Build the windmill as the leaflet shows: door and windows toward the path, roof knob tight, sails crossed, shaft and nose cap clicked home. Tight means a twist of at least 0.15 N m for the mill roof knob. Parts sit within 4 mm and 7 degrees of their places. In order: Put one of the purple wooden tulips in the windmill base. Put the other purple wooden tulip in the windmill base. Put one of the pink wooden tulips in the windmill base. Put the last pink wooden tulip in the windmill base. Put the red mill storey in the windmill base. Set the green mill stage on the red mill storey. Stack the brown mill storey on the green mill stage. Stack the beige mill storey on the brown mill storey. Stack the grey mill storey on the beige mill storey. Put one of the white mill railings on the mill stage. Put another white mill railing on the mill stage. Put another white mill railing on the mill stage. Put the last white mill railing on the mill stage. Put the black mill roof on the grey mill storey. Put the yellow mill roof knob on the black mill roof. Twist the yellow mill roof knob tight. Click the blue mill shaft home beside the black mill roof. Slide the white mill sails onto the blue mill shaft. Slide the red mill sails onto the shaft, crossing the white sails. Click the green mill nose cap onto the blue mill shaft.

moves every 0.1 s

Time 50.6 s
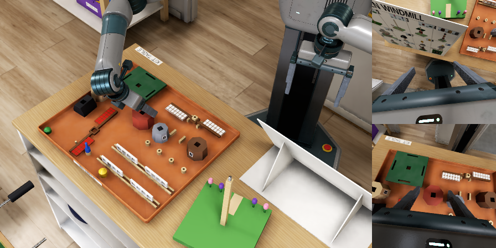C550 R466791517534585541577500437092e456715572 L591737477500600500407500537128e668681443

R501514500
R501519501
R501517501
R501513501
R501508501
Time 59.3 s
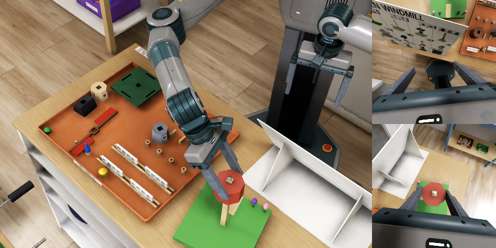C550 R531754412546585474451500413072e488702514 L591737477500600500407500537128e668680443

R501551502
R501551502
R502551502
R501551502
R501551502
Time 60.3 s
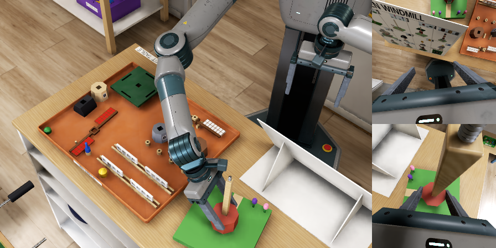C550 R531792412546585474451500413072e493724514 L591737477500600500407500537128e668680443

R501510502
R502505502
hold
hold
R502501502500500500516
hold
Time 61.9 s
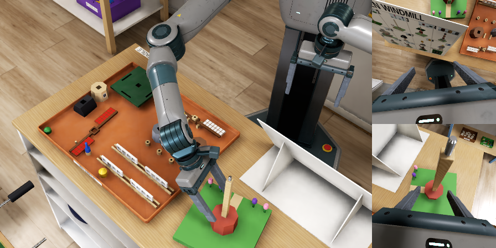C550 R525782416546585474451500413088e487719518 L591737477500600500407500537128e668680443

R496488503
hold
R500497502
hold
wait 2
B499499496
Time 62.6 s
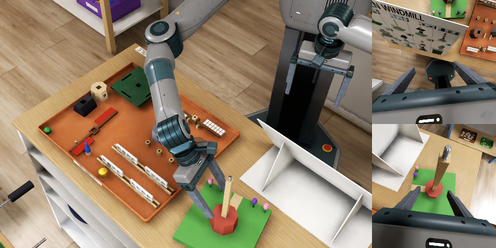C550 R524780416546585474451500413088e486718519 L591737477500600500407500537128e668680443

B495497484
B490495468
R498498503500500500500 B485493453
B481491441
B478489433
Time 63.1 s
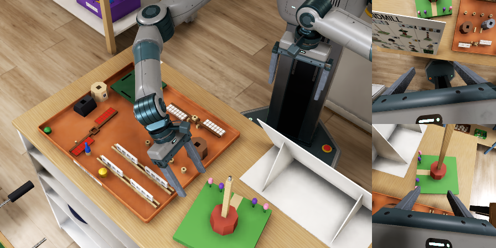C550 R502780437542585469440500420088e478717544 L577737488500600500413500549128e648680444

B477489430
B478490433
B481491440
B485493451
B489495466
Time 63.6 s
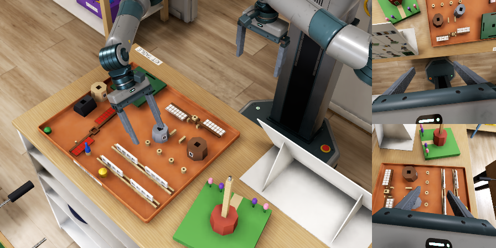C550 R471779480534585460424500435088e471718589 L555737513501600500426501567128e615680454

B495498483
hold
hold
hold
hold
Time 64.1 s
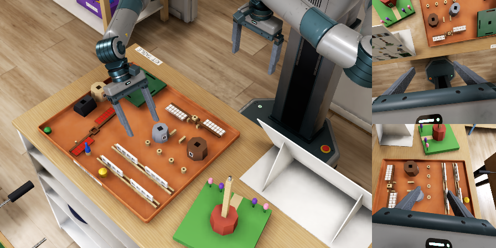C550 R468780485533585459422501438088e472718594 L553737515500600500428500570128e611681455

hold
hold
hold
hold
R491499509500500501492 L493504503500496500460
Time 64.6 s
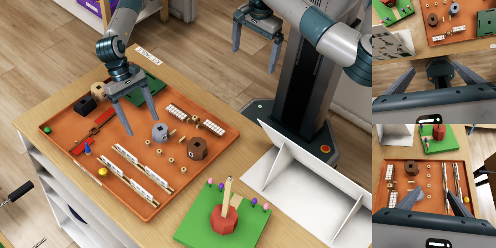C550 R468780485533585459422500438088e471718595 L553737516500600500428500570128e611680456

R478499519501499501500 L484509506500490500460
R459500530503499503500 L478512508501479501460
R447502537504498504500 L476513508501469501485
R439503544505497506500 L477512507501462502500
R440504551506496506500 L477512507501459501500
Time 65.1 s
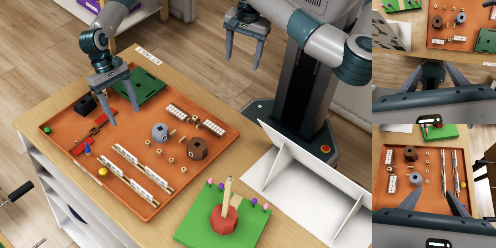C550 R450781498530588463423499436080e469715599 L544742519500600501409499542080e604683458

R445504559506496506500 L477512507502457501500
R453504566507496506500 L476513508502457501500
R465505573507496507500 L477513507502457501500e487504507
R477506578507496507500 L477513508502457501500e487505507
R491508581506497507500 L477512507503456501500
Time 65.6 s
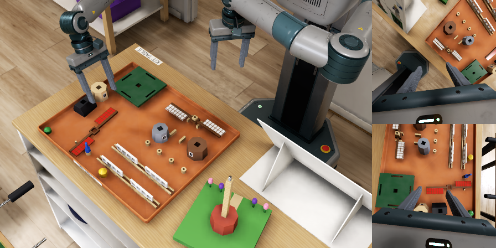C550 R430783527523594474428499431080e464712615 L533748522498600503403499477080e597684462

R502508581506497506500 L477512507503456501500
R513509577506496505500 L477513506503457501500
R520509570506496504500 L477513506503457501500
R524511560506496503500 L477513506503457500500
R523512549505497503500 L477513506503457500500
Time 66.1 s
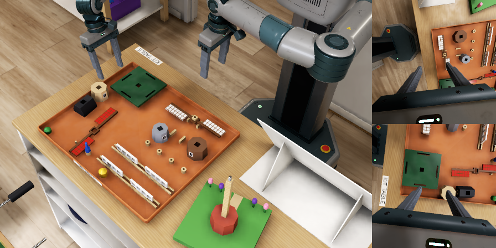C550 R434788557517597482431498428080e462711647 L523753524495600505433501426080e591688466

R520513536 L477513507504457500500
R516514526 L477513506504457500500
R511514515 L477513506504457499500
R506511507 L477513506504457499500
R504507502 L477514507504457499500
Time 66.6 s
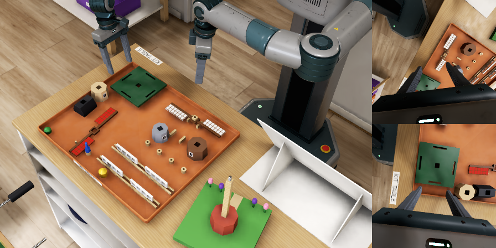C550 R441794571515598486433499426080e464712658 L512760528493600507500507400080e584693471

L478514506505457499500
L478514507505457499500
L478514507505457499500e485509514
L478514507505457498500
L478514506505457498500
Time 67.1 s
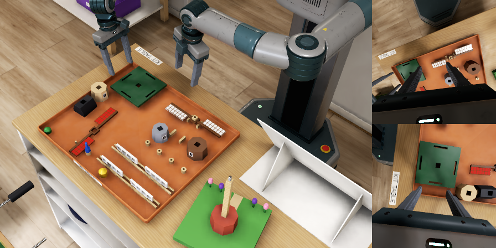C550 R441795571515598486433500426080e464713658 L501767531491599509562513422080e578697477

L478514506506457498500
L479515506506457498500
L479516507506457498500
L479516507506457497500
L480516507506458497500
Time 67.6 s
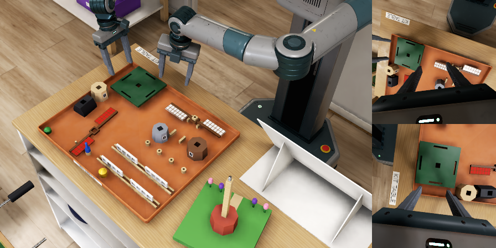C550 R441795571515598486433500426080e464713658 L491774534489599511597514479080e572703483

L480517507506458497500
L481517506506458497500
L482518507507458497500
L483518506507459497500
L485518506506462497500
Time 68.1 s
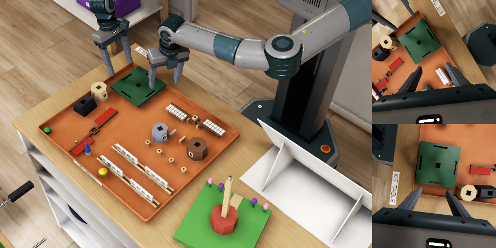C550 R441795571515598486433500426080e464713658 L482782536486598513590507542080e568709490

L487517506505467497500
L489517505505472498500
L490519506503482499500
L492521505502490500500
L495519504500497500500
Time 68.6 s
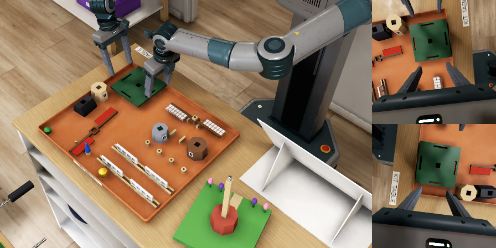C550 R441795571515598486433500426080e464713658 L476791539485598514568500573080e565715497

L498515502
L500508500
hold
hold
hold
hold
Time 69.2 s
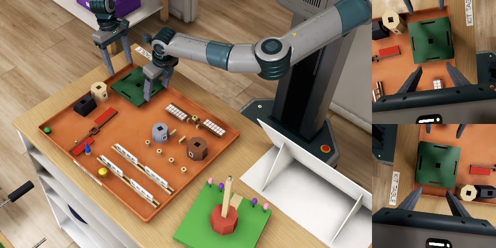C550 R441795571515598486433500426080e464713658 L475796539485598514568500574080e564718499

hold
R501499500
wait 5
R502507498e499502492 L500508502
R503516496 L499517503
R503523496 L499524503
R502522498 L499523502
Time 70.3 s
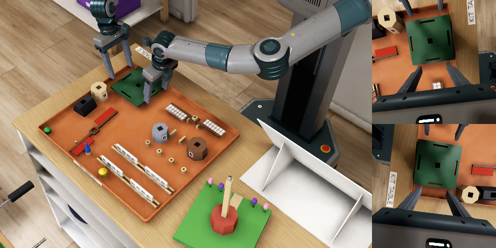C550 R441800570515598486433500426080e464714656 L474801540485598514568500574080e564720501

R502517500 L501518501
R502511500 L501512501
R503506499 L501505501
R504502498 L500502502
R504500497 L499499503
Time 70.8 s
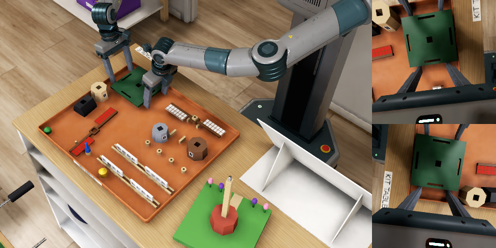C550 R441806570515598486433500426080e465717655 L474806540485598514568500574080e563723503

R504499497 L498499503
R504498497
L499498503501500501500
hold
hold
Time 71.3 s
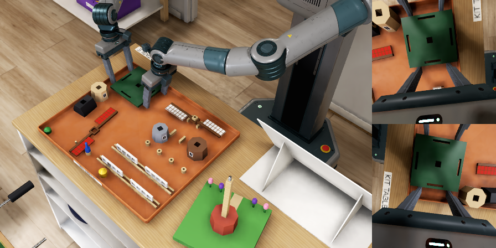C550 R442806569515598486432500426080e464717654 L474806541485598514568500574080e563724504

R504491497 L500491503
R505483495 L500483501
R506471489 L501470494501501501500
R508462480500501499500 L502461485
R510455469 L503454473501502501500
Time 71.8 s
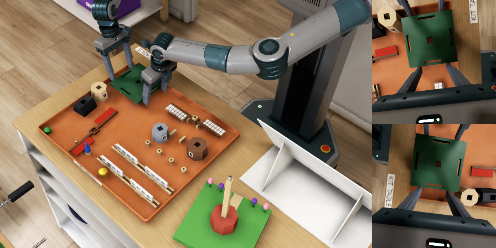C550 R442800568514598487432500427080e464714653 L474801539485598514568500573080e564719500

R512452462499502499500 L505453465501503501500
R513452457499503499500 L506452460501503501500
R514453455499503499500 L506453458501503501500
R514454454499502499500e496483461 L506454457501503501500
R514455454499502499500 L506455457501503501500
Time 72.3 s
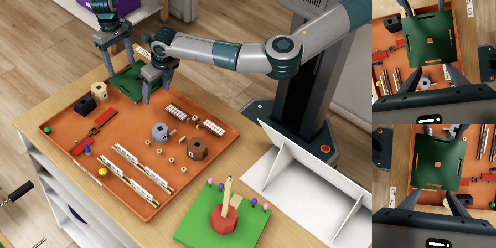C550 R446779550514598486429500430081e461708641 L476779520486598514571500570080e569708489

R514455453499503499500 L506455456501503501500
R514456453 L507455456501503501500
R514456452499502499500 L507456455501503501500
R514456452499502499500 L506456456501503501500
R514455453499503500500 L506456456501503501500
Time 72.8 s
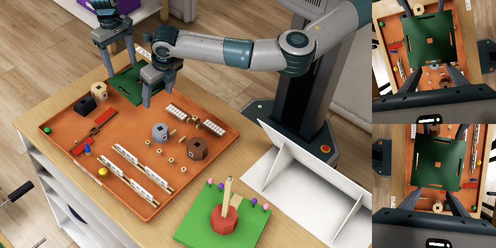C550 R450763532514598486426501432080e461700623 L479763501487598515574500567081e574697482

R514455453498503500500 L506455456500503501500
R513456455 L506457458500503501500
R513458457498502499500 L506459461
R511463463 L505464467501502501500
R510469469499501499500 L504469473
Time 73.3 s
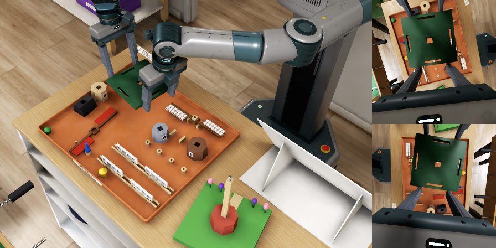C550 R454743512513598485423500436080e465691604 L481744480488598516577500564080e574687481

R508475476 L503475481
R507482482 L503482488
R506488489 L502488495
R506493494
hold
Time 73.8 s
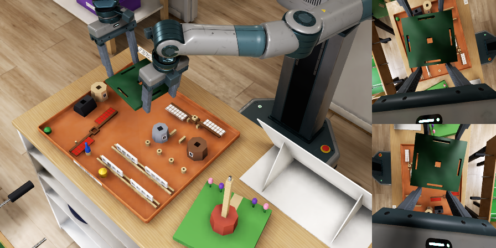C550 R455737506513598485423501436080e468687597 L482737473488598516577499563080e573683483

hold
hold
hold
B501501502
B502502505
B503503508
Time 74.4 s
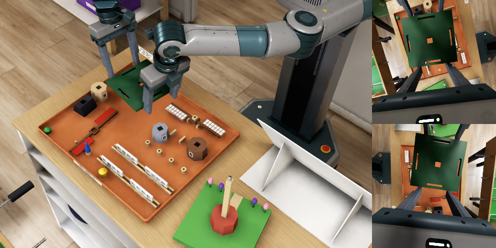C550 R456737504513598485423500436080e468687595 L483737471488598515577500564080e574682482

B504504511
B505506513
B505506514
B505506516
B506507517
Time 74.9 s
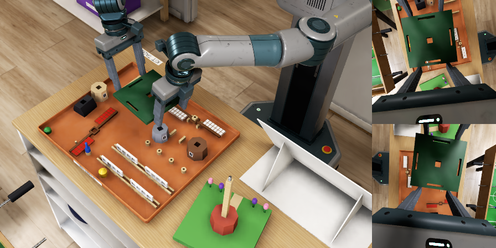C550 R462737491514598486427500432080e469687584 L491737460487598515573499568080e580682477

B506507517
B506507517
B506507517
B506506515
B505505513
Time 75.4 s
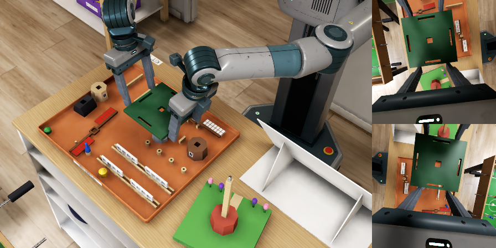C550 R469737477515598487431500428080e471687570 L501737447486598514569499572080e589682469

B504505512
B503504510
B502503507
B502501504
hold
